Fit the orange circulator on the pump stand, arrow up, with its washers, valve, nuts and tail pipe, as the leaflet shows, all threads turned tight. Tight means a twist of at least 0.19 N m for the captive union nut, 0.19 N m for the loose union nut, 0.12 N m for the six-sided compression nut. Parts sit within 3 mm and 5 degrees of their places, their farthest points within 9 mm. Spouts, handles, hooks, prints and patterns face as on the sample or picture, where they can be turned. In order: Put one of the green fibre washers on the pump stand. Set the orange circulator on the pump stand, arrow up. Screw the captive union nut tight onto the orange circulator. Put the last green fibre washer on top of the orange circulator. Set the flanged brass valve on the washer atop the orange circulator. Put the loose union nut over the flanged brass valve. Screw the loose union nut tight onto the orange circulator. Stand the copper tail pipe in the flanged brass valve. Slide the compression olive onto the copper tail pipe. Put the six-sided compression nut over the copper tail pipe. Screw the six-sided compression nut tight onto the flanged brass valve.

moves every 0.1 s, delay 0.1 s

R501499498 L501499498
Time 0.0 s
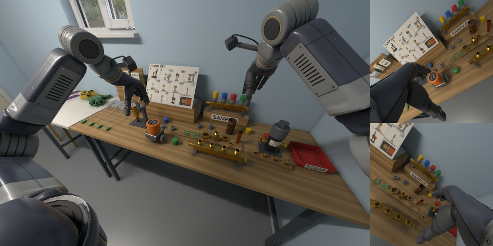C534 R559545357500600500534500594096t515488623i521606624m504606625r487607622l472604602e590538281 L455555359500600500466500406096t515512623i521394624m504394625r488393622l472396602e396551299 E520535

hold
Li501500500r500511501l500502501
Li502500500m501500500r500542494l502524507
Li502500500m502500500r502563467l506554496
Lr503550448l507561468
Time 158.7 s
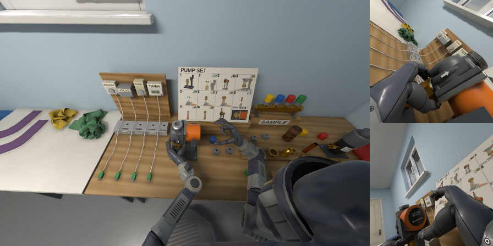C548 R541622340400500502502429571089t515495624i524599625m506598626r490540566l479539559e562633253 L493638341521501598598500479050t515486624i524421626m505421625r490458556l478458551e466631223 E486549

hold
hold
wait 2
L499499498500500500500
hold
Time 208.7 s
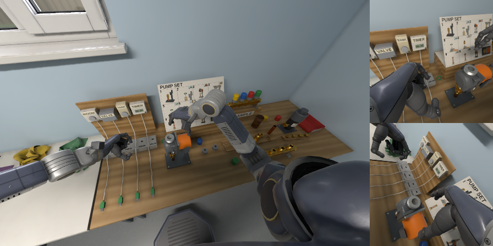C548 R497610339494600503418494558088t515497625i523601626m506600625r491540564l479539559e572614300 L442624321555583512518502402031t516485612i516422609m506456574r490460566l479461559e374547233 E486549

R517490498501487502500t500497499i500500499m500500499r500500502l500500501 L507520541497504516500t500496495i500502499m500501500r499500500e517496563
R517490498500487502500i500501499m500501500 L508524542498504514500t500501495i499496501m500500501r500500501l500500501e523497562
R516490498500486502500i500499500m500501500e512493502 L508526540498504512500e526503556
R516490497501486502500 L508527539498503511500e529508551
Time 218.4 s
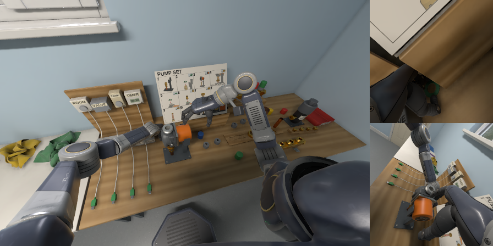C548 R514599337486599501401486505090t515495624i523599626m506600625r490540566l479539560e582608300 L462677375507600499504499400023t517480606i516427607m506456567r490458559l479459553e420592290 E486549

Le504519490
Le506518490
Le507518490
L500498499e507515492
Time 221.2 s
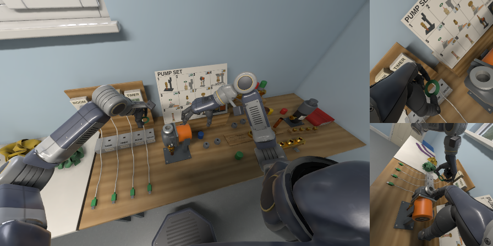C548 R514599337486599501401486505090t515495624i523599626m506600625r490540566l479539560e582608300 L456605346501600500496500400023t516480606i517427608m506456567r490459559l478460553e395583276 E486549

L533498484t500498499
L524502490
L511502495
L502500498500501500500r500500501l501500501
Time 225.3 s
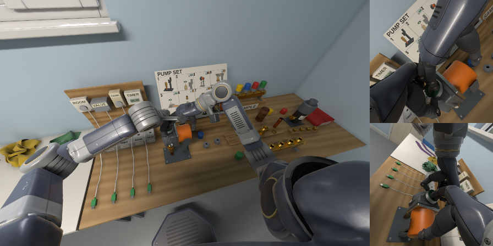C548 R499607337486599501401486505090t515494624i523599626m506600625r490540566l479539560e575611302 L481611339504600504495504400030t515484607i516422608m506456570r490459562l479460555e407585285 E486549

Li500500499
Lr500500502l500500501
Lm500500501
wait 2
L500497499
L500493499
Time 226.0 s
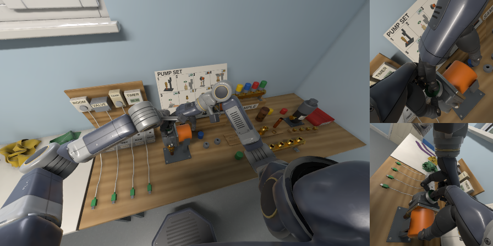C548 R499607337486599501401486505090t515494624i523599626m506600625r490540566l479539560e575611302 L481610339504600504495504400030t516484607i516422607m506456574r490460566l478461559e407585285 E486549

R500500499500500500500 L499489498
R500498499 L498487497
R501495498m500498500 L494485495
R501491498500500500500 L491483493
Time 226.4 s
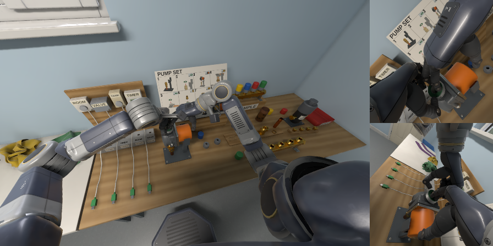C548 R499607337486599501401486505090t515494624i523599626m506599625r490540566l479539560e575611301 L481606338505600504495505400030t516484607i516422607m506456574r490460566l478461559e407583286 E486549

R503488498m500501500 L487485491
R507486498 L485488490
R512487498 L485491490e488496492
R514489499 L488494492e489497492
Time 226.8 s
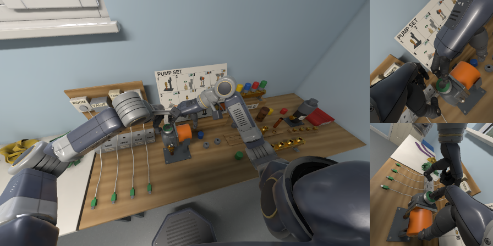C548 R500603337486599501401486505090t515494624i523599626m506599625r490540566l479539560e576609303 L476600335505600504495505400030t516484607i516422607m506456574r490460566l478461559e403582284 E486549

R509493499 L493497495
hold
hold
hold
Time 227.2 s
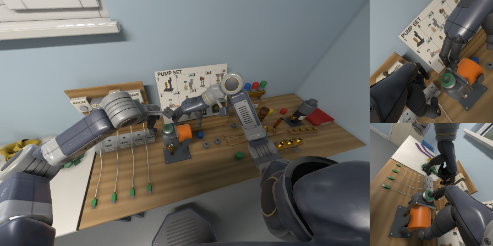C548 R504600337486599501401486505090t515494624i523599626m506599625r490540566l479539560e577608304 L472599333505600504495505400030t516484607i516422607m506456574r490460566l478461559e400581282 E486549

R509500502499505499500t500509500i500493500m500492500 L490499495500498495500
R518500505499511499500t500513500i500489500m500488500e511501493 L479499490501497489500
R524499507499515499500t500512500i500490500m500488500 L471499485502497485500
R528499509499517498500t500511500i500490500m500488500 L467498483502496484500
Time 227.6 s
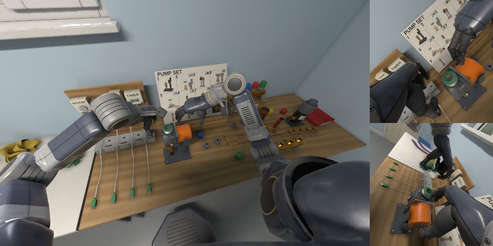C548 R508600338487599501402487513075t515502624i523592626m506592625r490540566l479539560e580608302 L468599331512599505498505400030t516484607i516422607m506456574r490460566l478461559e396585275 E486549

R530499510499517497500t500505500i500491500m500495500 L466498484502495483500e485532445
R530499511499517497500t500504500i500497500m500495500 L467499485502496483500e492532443
R530500511499518498500t500499500i500501500m500499500 L467500485502496483500e501533444
R530500511498518498500t500505500i500499500m500496500r500500499l500500499 L467500484502496483500
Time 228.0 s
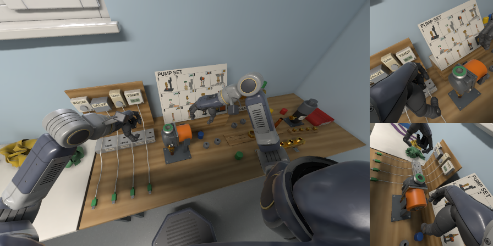C548 R521600344491600502408490538056t515511624i523582626m506582625r490540566l479539560e585609298 L455598325537592510506508401030t516484607i516422607m506456574r490460566l478461559e390600252 E486549

R530499511498517498500t500502500m500499500r499500500l501500500 L467499484502496483500
R530499511499517497500t500503500m500498500r500500499 L466499484502495483500
R530500510499518497500t500499500m500501500r500500501 L466500485502495483500
R530500510499518498500 L467500485501496483500
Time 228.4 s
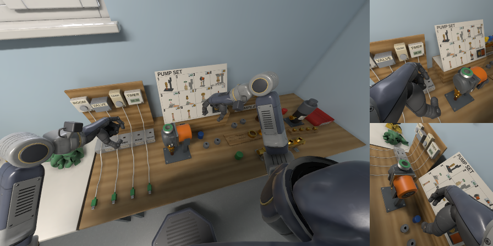C548 R535600349494600502422494562051t515514624i523581626m506580626r490540566l479539559e589609294 L440597319559579516515509402030t516484607i516422607m506456574r490460566l478461559e397614230 E486549

R531500511499517498500 L468500484501496483500
R534502512499517497500e510496494 L468501484502496483500e520512481
R538506512499518498500e510499490 L468501484502496483500
R541511512499517498500e507503487 L468501484502496483500
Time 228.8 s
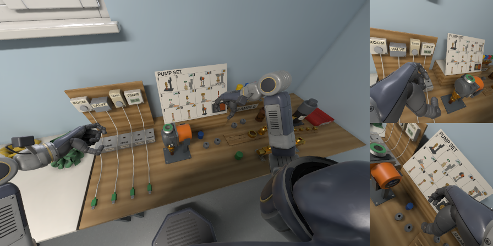C548 R549600354498600501441498581053t515513624i523581626m506580626r490540567l479539560e592608292 L426597313576560523524506403030t516484607i516422607m506456574r490460566l478461559e407622220 E486549

R544517512499515499500e504506485 L468501484502496483500
R545521512500513499500e503508484 L469500485501496484500
R545524511500511499500 L475500488501497487500
R544525511500509499500 L482501491501498490500
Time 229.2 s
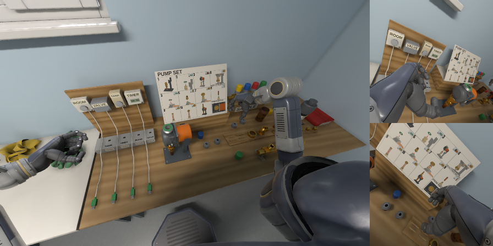C548 R568608360499600500462500592053t515513624i523581626m506580626r490540567l479539560e595611285 L412596306588538530531502405030t516484607i516422607m506456574r490460566l478461559e413625216 E486549

R543526510501508499500 L491500494
R543526510501508500500 L498500497500500499500
R544526510500509500500
R544526510500509499500e503500494
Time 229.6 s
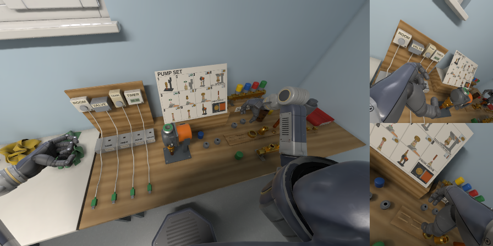C548 R588619365499600500474500597053t515513624i523581626m506580626r490540567l479539560e594614280 L408596304590530532533500406030t516484607i516422607m506456574r490460566l478461559e414625215 E486549

R543525510501509499500e504498495
R543525509501509500500
R543525509501508500500
R543525510500508499500
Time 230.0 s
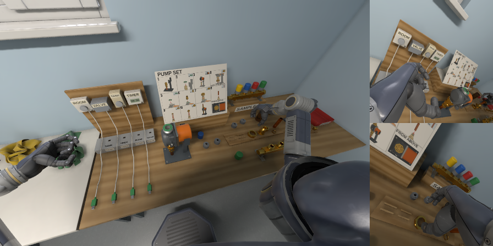C548 R607631370499600500488500599053t515513624i523581626m506580626r490540567l479539560e596613278 L408597304590530532533500406030t516484607i516422607m506456574r490460566l478461559e414625215 E486549

R542525511500509499500
R540524510501508499500
R533519508501507499500
R524513506501505500500
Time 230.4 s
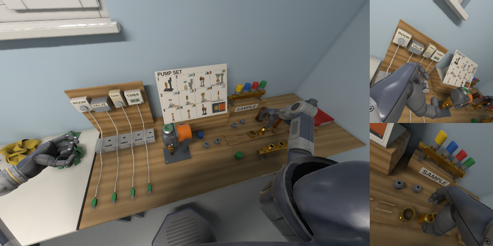C548 R626643375500600499500501600053t515513624i523581626m506580626r490540567l479539560e597610281 L408597304590530532533500406030t516484607i516422607m506456574r490460566l478461559e414625215 E486549

R512506503
hold
R499498499500500499500
hold
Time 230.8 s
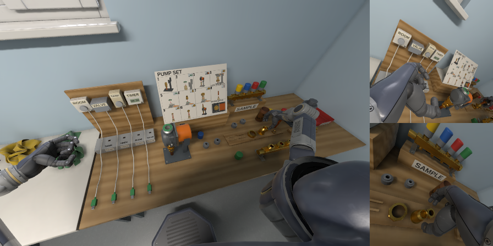C548 R633647377500600500505500600053t515513624i523581626m506580626r490540567l479539560e598608283 L408596304590530532533500406030t516484607i516422607m506456574r490460566l478461559e414625215 E486549

R499501499
R500513499
R501525499
R500529499
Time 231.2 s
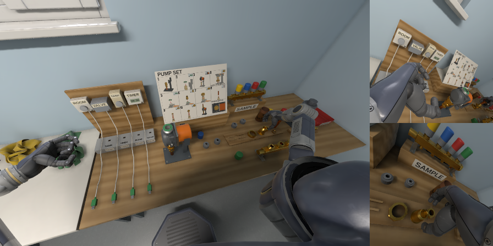C548 R633649377500600499505501600053t515513624i523581626m506580626r490540567l479539560e598608283 L408597304590530532533500406030t516484607i516422607m506456574r490460566l478461559e414625215 E486549

R500527500
R501520499e499502500
R501513499e500501499
R500506499e499500499
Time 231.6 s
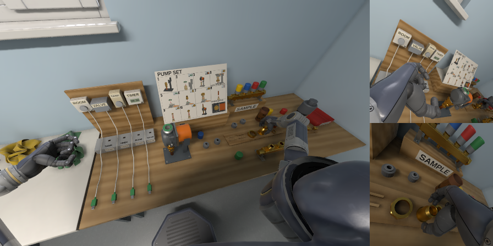C548 R633661377500600499505501600053t515513624i523581626m506580626r490540567l479539560e596610284 L408596304590530532533500406030t516484607i516422607m506456574r490460566l478461559e414625215 E486549

hold
hold
hold
Rt500504500i500496500m500495500
R501498499501500500500t500505500i500495500
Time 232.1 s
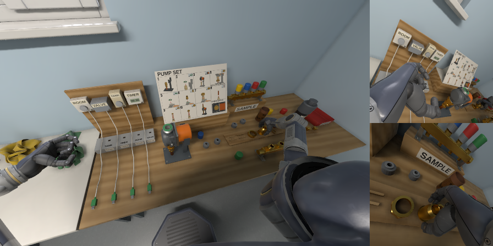C548 R633663377500600500505500600053t515513624i523581626m506580626r490540567l479539560e596610284 L408596304590530532533500406030t516484607i516422607m506456574r490460566l478461559e414625215 E486549

Rt500505500i500495500m500495500
Rt500504500i500494500m500495500
Rt500504500i500494500m500495500
Rt500504500i500494500m500495500
